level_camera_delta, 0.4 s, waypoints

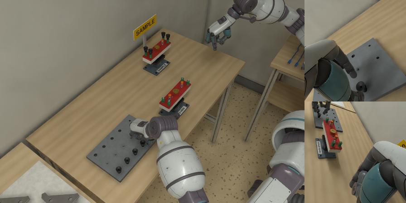R 316 885 1147, 0 100 0, -97 0 -24, 0, tips 29 54 100, 26 60 154, 9 55 93. L -47 1056 707, -2 100 2, 81 3 -59, 20, tips 21 -29 153, 23 -86 155, 8 -54 93. Camera 1123, 0 75 66, 100 0 0

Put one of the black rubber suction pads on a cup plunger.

R500500500t500501501i500499500m500500500 L502524502500501500501t500500500i500500500m501500500
